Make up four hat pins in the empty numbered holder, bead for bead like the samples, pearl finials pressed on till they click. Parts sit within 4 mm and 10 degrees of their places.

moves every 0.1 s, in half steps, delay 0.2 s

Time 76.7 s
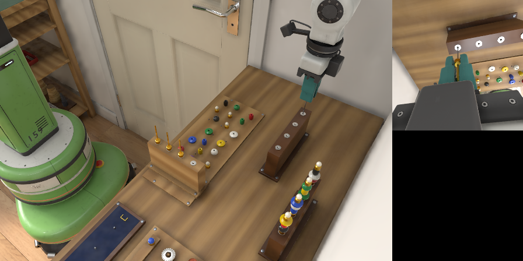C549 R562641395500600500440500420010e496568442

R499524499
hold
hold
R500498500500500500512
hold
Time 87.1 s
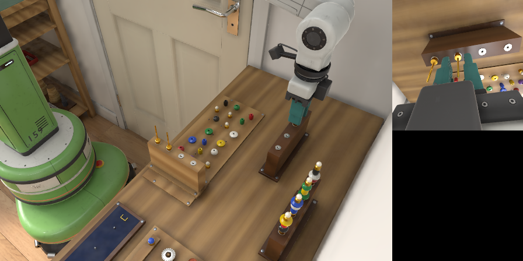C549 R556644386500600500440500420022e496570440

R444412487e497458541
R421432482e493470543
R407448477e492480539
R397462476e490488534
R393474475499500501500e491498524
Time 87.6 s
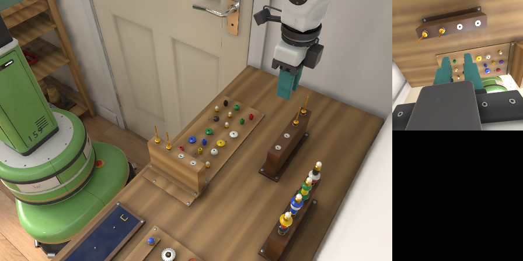C549 R543621383501600500440501420022e496560450

R391486473e492506517
R391494473e496506507
R389502473
R389510473
R391520473
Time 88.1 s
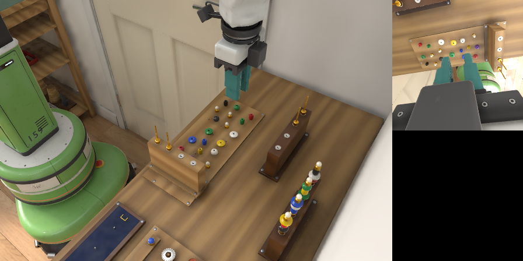C549 R512616375501600500440500420022e494559456

R396530474
R403542476
R413552479e499536475
R437550486
R463542490
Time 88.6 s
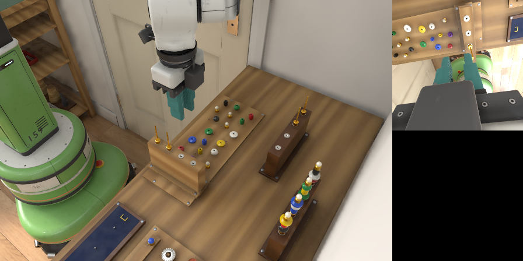C549 R485625369501600500440500420022e494568451

R484524496
hold
hold
hold
R500518500
R500540500
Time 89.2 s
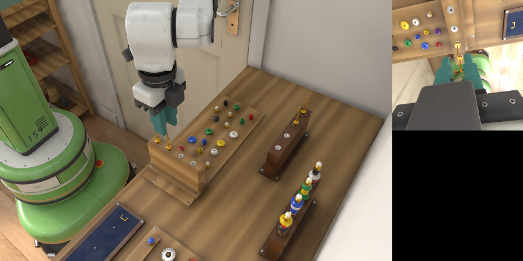C549 R480631368500600500440500420022e493572450

R500562500
R500570500
R500562500e491524498
R500544500
R500522500
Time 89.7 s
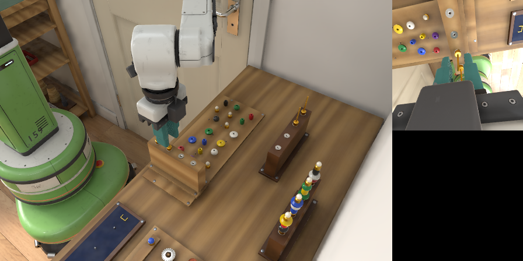C549 R480643368500600500440500420022e490578450

hold
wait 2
R499498499500500500478
hold
R500500500
hold
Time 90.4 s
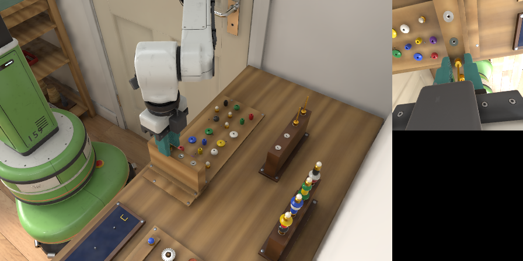C549 R480649368500600500440500420022e490580450

hold
hold
hold
hold
R499476501
R499448501
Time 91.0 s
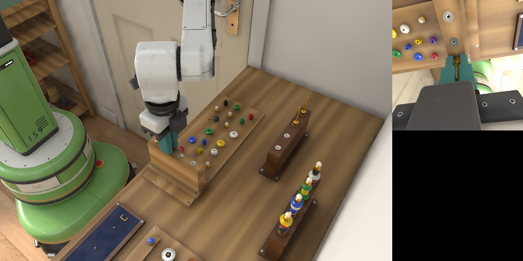C549 R481649368500600500440500420010e490580450

R500418500
R500398500
R500388500e521440495
R506390500e521436495
R534406504e514440502
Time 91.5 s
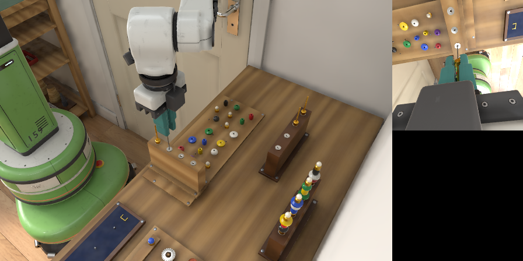C549 R481627368500600499440500420010e493570450

R565426509
R592452512
R605476513
R611494515
R612506517
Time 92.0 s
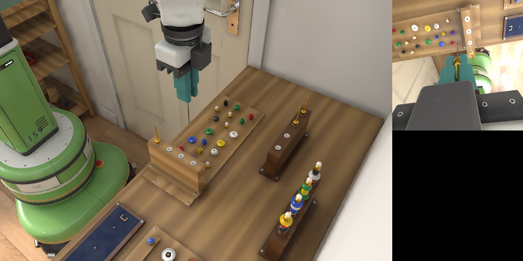C549 R499610370499600500440499420010e495559452

R612514514e503494494
R611520513e506492484
R608528513e506498481
R607538514
R601548514
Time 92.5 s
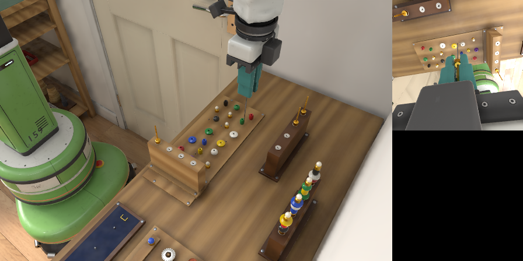C549 R525613374499600500440499420010e496557451

R590556512
R565554509
R541544505
R518526501
R506510500
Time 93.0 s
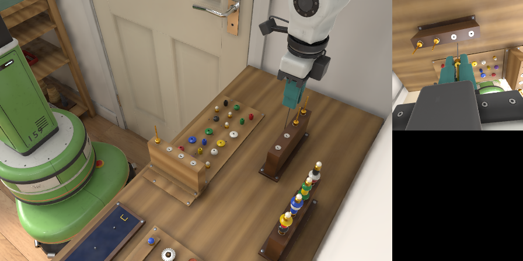C549 R548626377499600500440499420010e498563442

hold
hold
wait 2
R499498501503500503500
R499498501506500505500
hold
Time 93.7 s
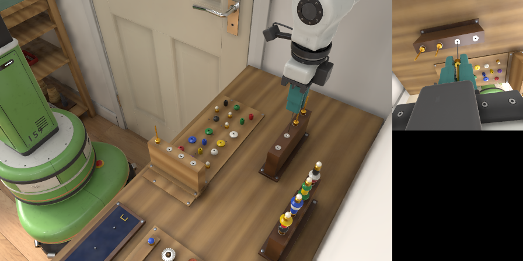C549 R549628377500600500440500420010e498563441

hold
hold
hold
R500500500497500497500
R500500500496500496500
hold
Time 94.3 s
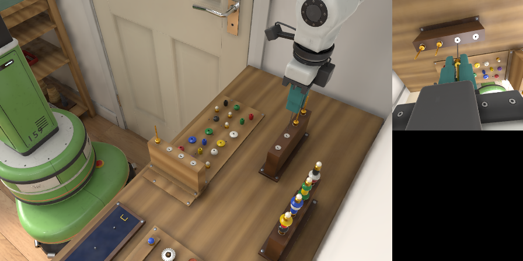C549 R549628377498600502440500420010e498563439

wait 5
R499500501
hold
hold
hold
R500506500
R499514499
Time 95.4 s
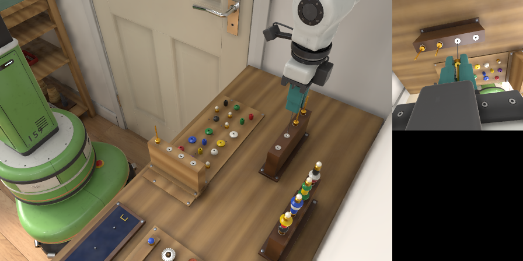C549 R549628377499600500440500420010e498563441

R499518499
R500520500e499504499
R500532500e497510497
R500548500e497522492
R500566500e493534490
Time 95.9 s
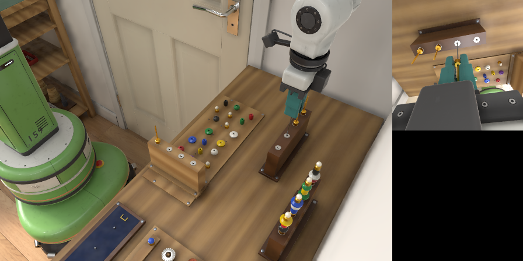C549 R549632377499600500440500420010e497565441

R500572500e491534489
R500562500
R500546500
R500524500
hold
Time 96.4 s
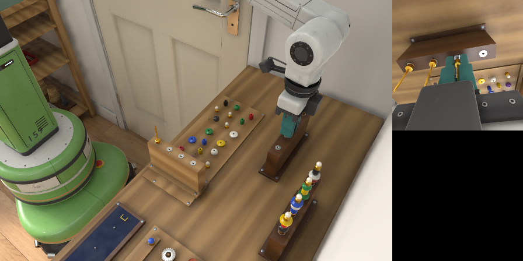C549 R549650377499600500440500420010e496573437

hold
R500502500500500500512
hold
hold
hold
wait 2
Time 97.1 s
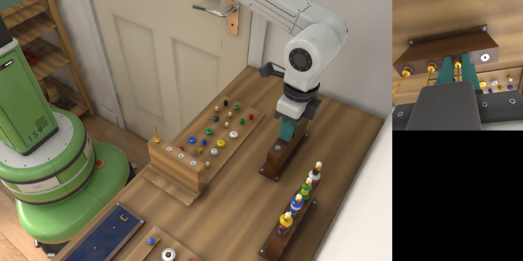C549 R549651377499600501440500420021e495574437

R500484500
R500464500
R497436500
R494412500
R483400501e507448531
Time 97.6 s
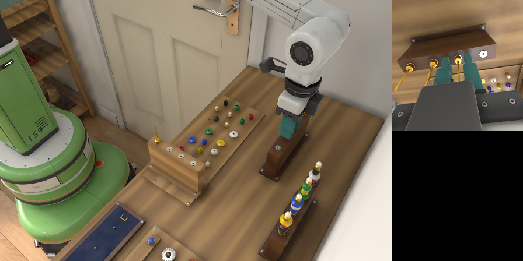C549 R549644377499600500440500420022e496571439

R460406499
R433420496
R413438494
R401454495e489486544
R394468494e489492539
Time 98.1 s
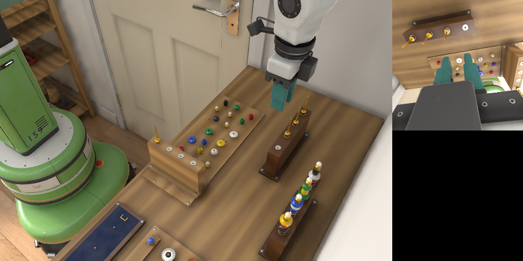C549 R536621376500600500440500420022e496561448

R391480494e490500529
R389488493e490506526
R389498493499500501500e491512519
R389506493e492518512
R389516493e494520503
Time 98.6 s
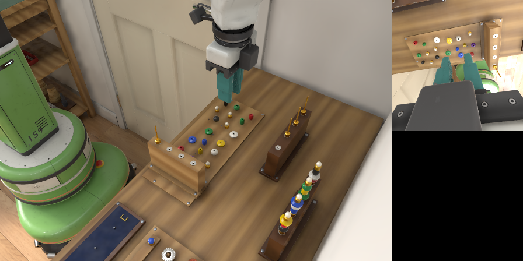C549 R511616375500600500440500420022e494560455

R392524493e496526496
R398536493
R405548494
R425552496
R450548498500500500500
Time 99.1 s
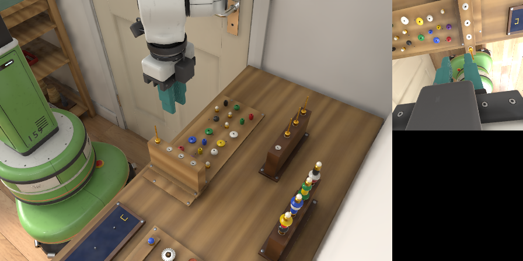C549 R483623374500600500440500420022e492566456

R474534498
R490514499
hold
hold
hold
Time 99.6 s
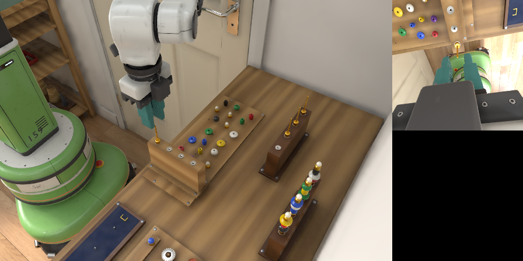C549 R473631373500600500440500420022e491574454

hold
hold
R503500500
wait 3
R497518500
R497540500
